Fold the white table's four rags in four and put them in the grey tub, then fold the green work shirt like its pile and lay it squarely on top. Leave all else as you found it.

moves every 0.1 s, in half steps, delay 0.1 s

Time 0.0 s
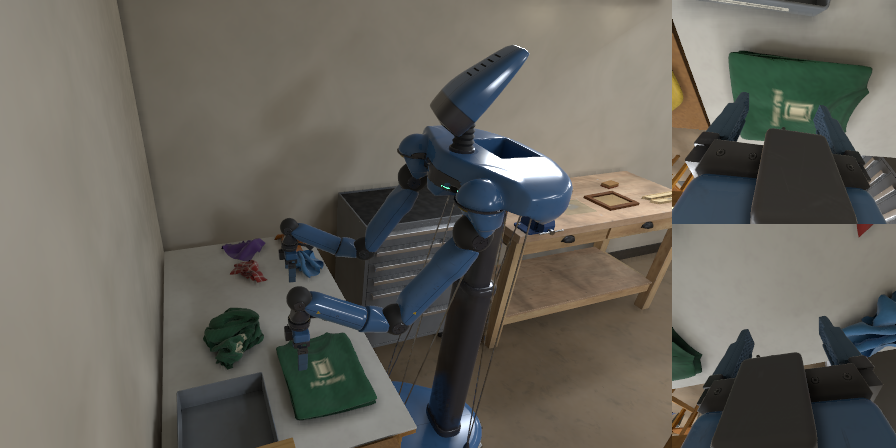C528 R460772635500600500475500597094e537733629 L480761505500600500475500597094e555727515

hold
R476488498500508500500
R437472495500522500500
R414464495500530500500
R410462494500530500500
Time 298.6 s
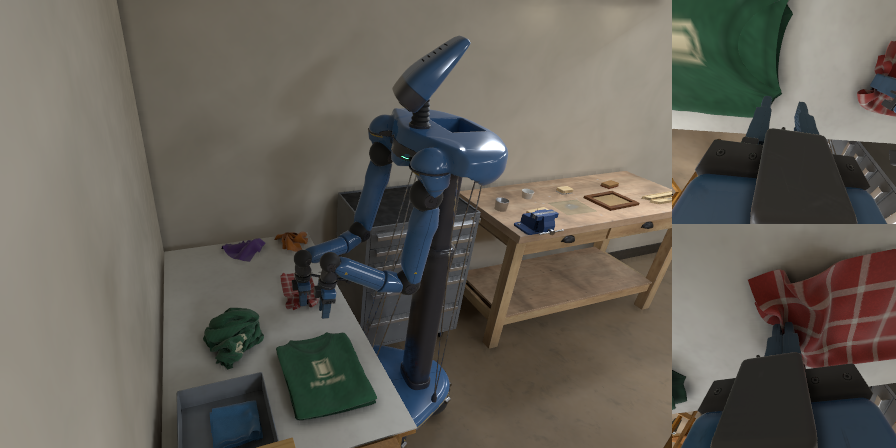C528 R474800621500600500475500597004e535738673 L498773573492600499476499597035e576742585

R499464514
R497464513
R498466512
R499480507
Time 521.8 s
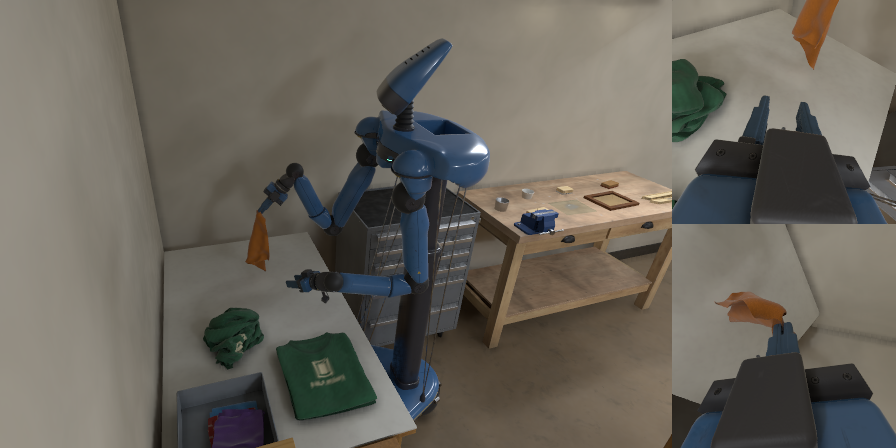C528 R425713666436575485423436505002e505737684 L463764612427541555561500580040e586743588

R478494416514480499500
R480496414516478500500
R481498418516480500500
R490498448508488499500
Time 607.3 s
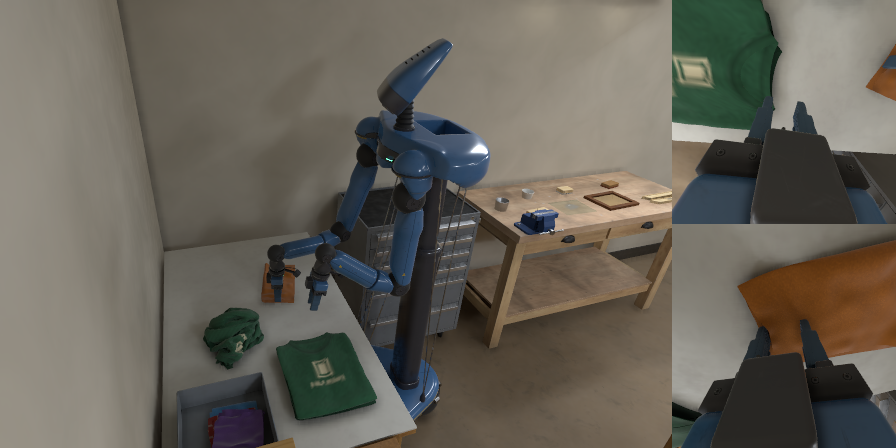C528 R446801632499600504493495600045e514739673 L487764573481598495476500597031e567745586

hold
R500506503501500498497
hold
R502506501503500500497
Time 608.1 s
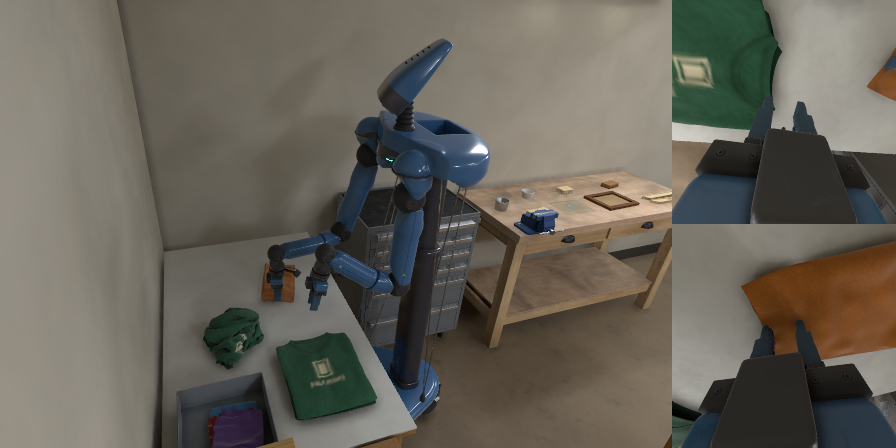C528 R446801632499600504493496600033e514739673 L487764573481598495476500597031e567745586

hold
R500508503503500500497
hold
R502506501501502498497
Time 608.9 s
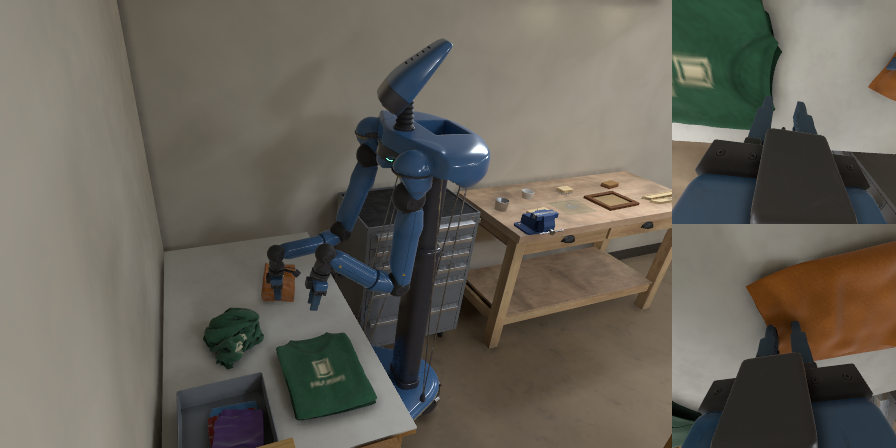C528 R446801632500600504493496600022e514739673 L487764573481598495476500597031e567745586

hold
R502506504503500500497
hold
R502508501501500498497
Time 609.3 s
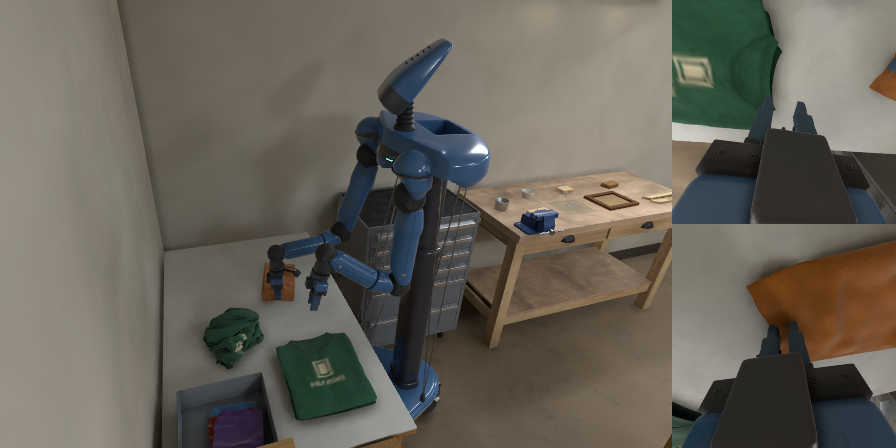C528 R446801632499600504493496600016e514739673 L487764573481598495476500597031e567745586

hold
R500508503501500498497
hold
R503508503502500501497
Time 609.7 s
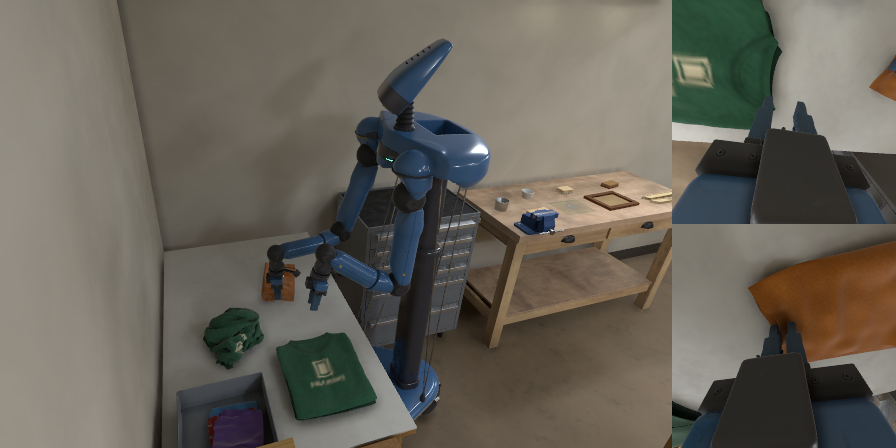C528 R446801632500600504493496600012e513739673 L487764573481598495476500597031e567745586

hold
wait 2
R500508503
R502508504
R501508506
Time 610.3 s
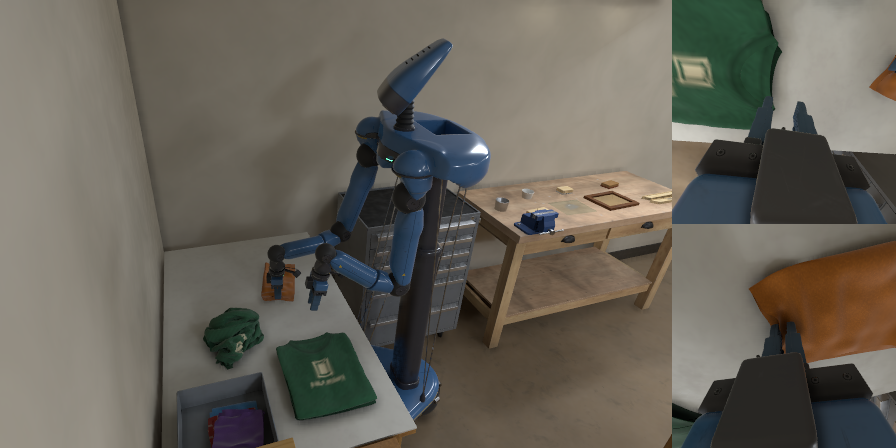C528 R446801632499600504493495600010e514739673 L487764573481598495476500597031e567745586

R501508508
hold
R502508507
R502508507
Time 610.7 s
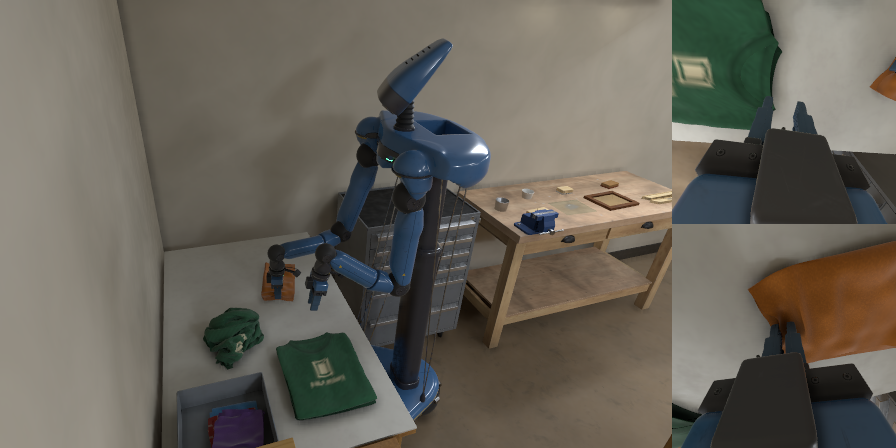C528 R446801633499600504493496600010e514739673 L487764573481598495476500597031e567745586

R501508508
hold
R502508507
R502508507
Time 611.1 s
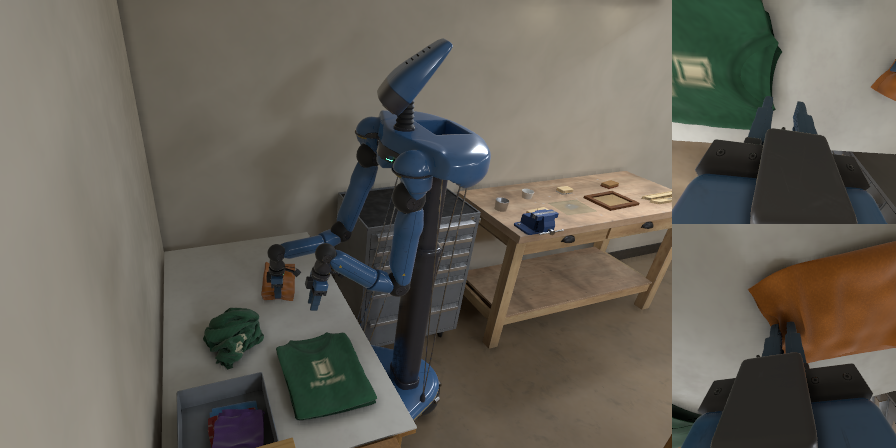C528 R446801634499600504493496600010e514739673 L487764573481598495476500597031e567745586

hold
hold
hold
R502508504501500498497
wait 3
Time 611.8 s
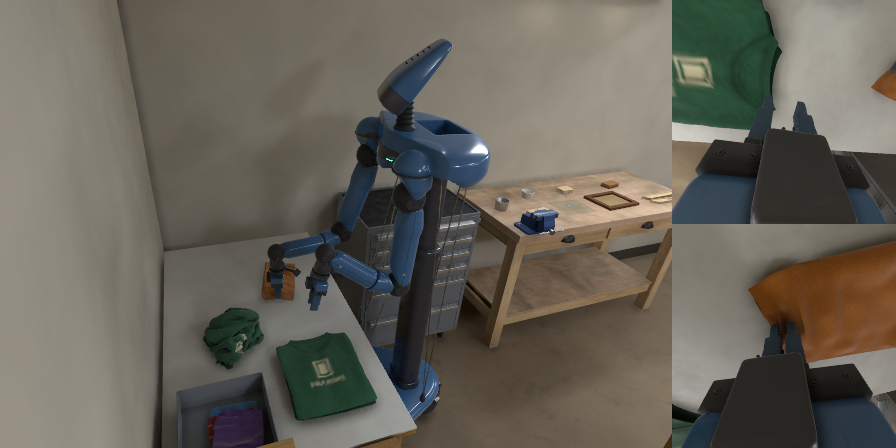C528 R446801634499600504493495600010e514739674 L487764573481598495476500597031e567745586

hold
hold
R502508501500500500497
hold
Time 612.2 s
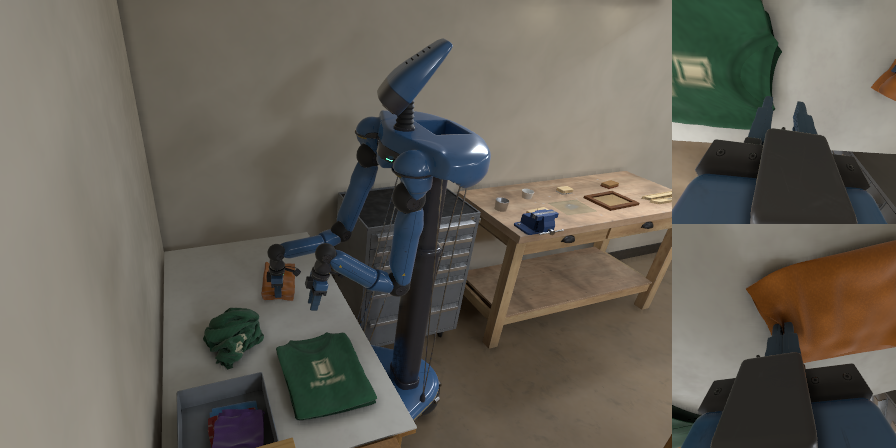C528 R446801634499600505493495600002e514739674 L487764573481598495476500597031e567745586

hold
R501484506
R501468508
R501460508500500500504
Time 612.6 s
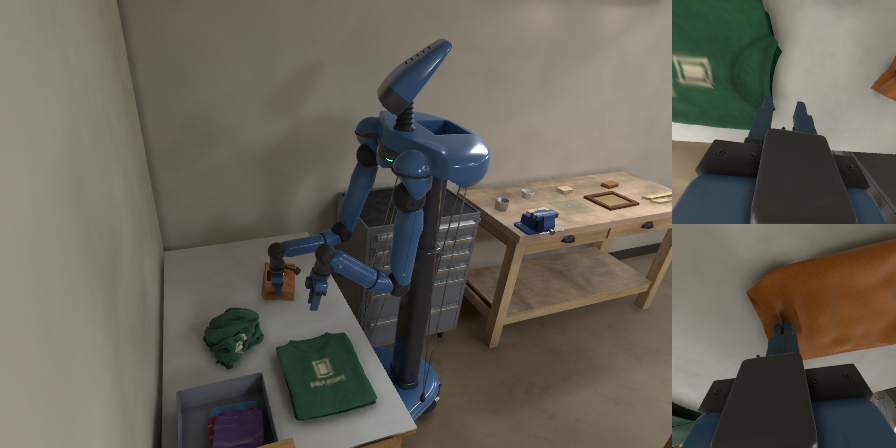C528 R446799635499600505493495600002e515739674 L487764573481598495476500597031e567745586

R502460510
R501474506
hold
hold
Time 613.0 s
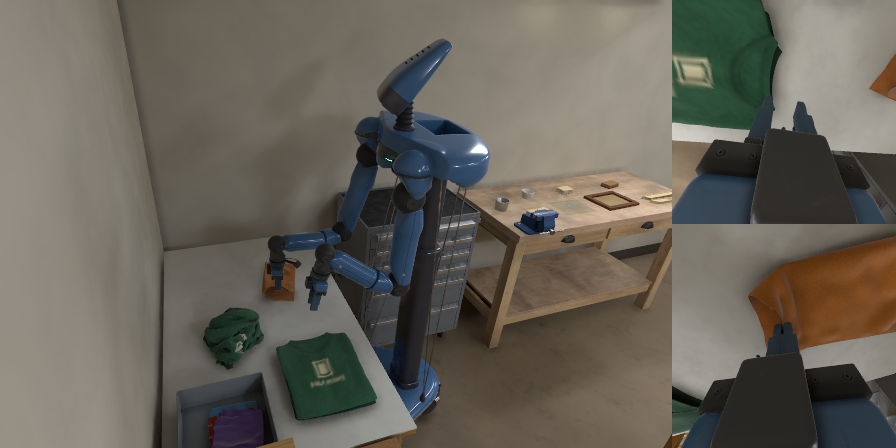C528 R446792637499600505493495600002e515740675 L487764573481598495476500597031e567745586

R500500500
hold
hold
R500514497498500499500
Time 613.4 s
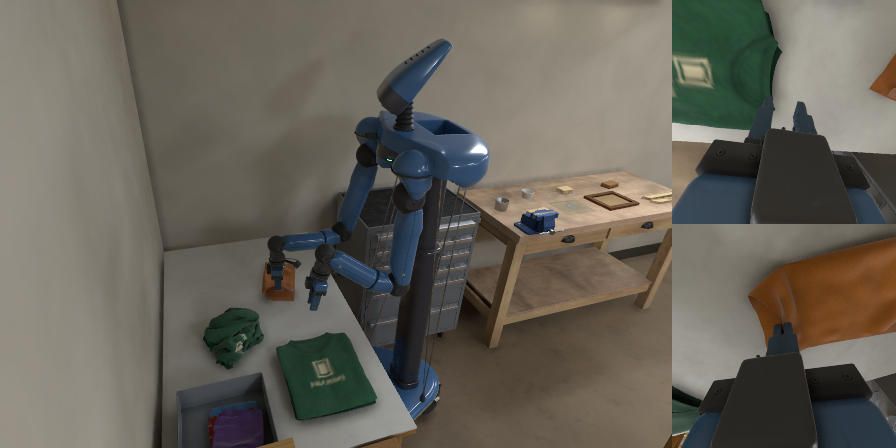C528 R446792637499600505493495600002e515740675 L486764573481598495476500597031e567745586

R501528493496500499500
R500532490496500499500
R502530491496500499500
R501518496
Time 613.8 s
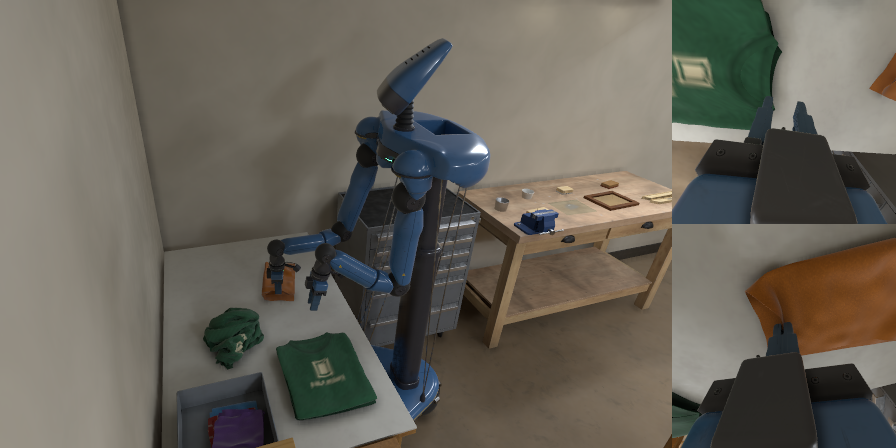C528 R446798635500600502493498600002e515739675 L487764573481598495476500597031e567745586

hold
hold
hold
R500498510499500502540
R499498520499500502540
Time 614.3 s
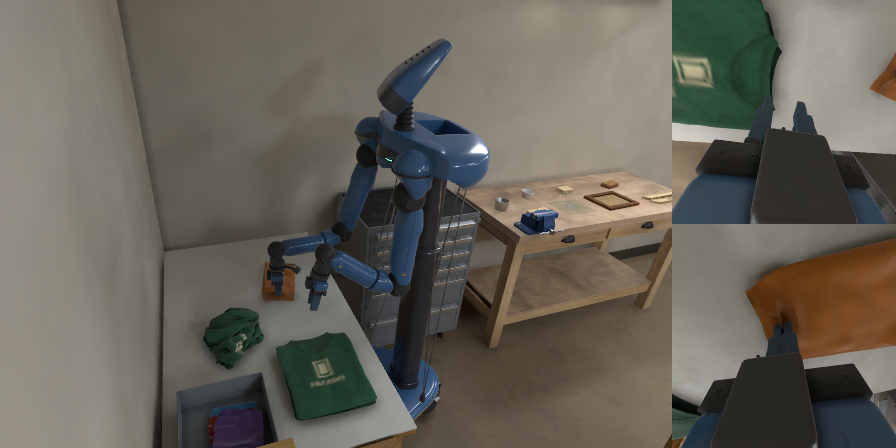C528 R446799635500600501493499600002e515739675 L487764573481598495476500597031e567745586

R500500516500500500540
R501498506500500500540
R500498500500500500539
R500500500
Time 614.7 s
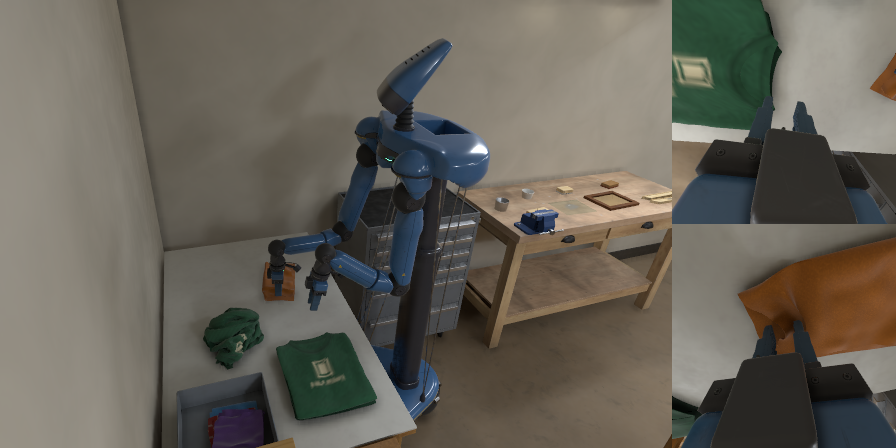C528 R446799638500600501493499600035e516740676 L487764573481598495476500597031e567745586

hold
hold
hold
R503474490
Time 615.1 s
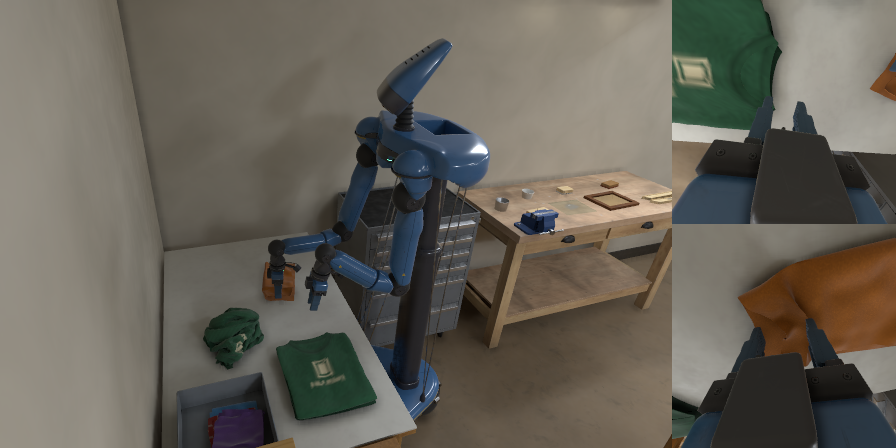C528 R446799638500600501493499600060e516740676 L487764573481598495476500597031e567745586

R505448481
R498440490
R488446508
R479450526
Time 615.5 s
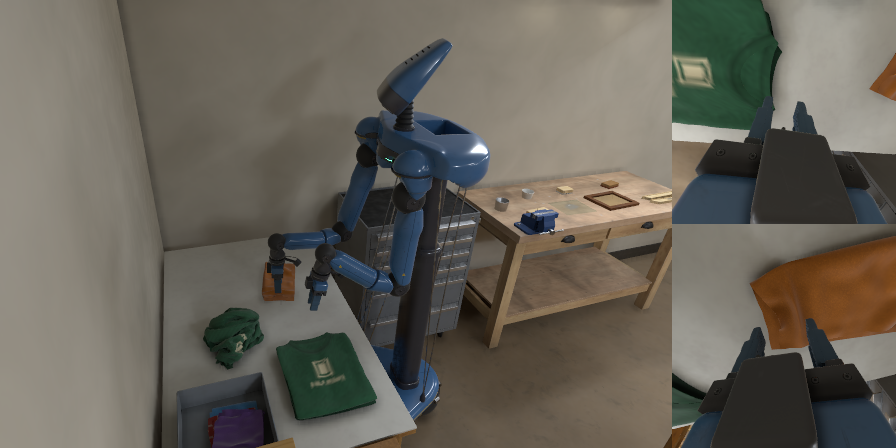C528 R446789636500600501493499600060e515740675 L487764573481598495476500597031e567745586

R470454540498500499500
R467458548
R465462546
R466466545
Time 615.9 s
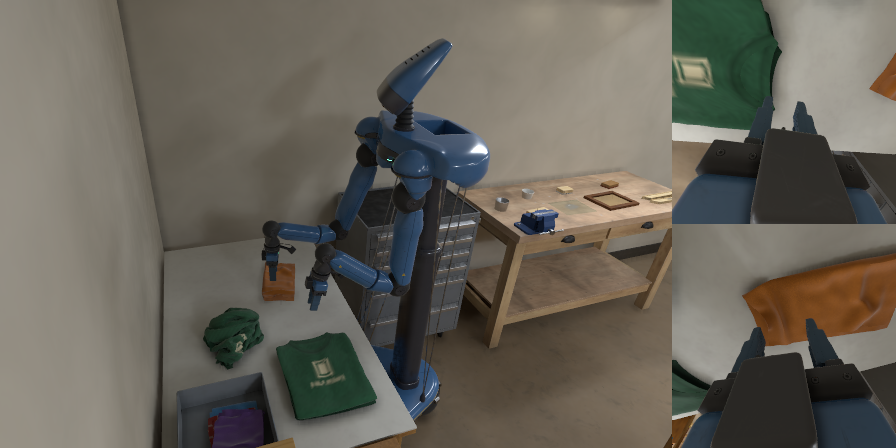C528 R440779645500600500493500600060e511739676 L487764573481598495476500597031e567745586

R468470546
R467474550
R468478549
R480488530
